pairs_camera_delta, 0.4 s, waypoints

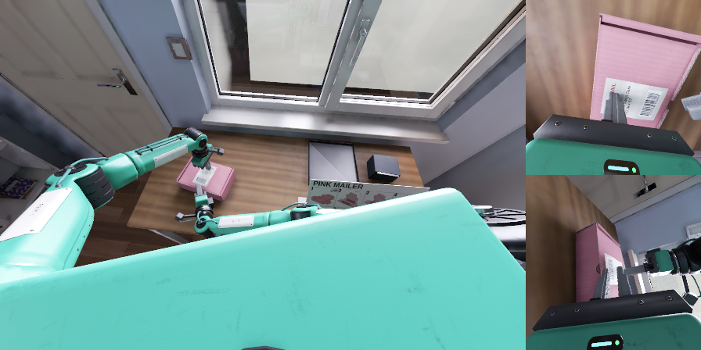R -287 63 832, -38 -64 67, 11 -74 -66, 14. L -267 -38 911, 0 50 87, -32 82 -48, 0. Base. Head -12 60. Camera 857, 0 -50 -87

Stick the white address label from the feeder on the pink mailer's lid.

R: position x=+65 y=+42 z=-59 rotation rx=+0.2 ry=-0.3 rz=+0.0 grip=+40 | L: position x=-8 y=+10 z=-28 rotation rx=-0.1 ry=+0.0 rz=+0.0 grip=+28 | base forward=+0 left=+0 turn_left=+0.0
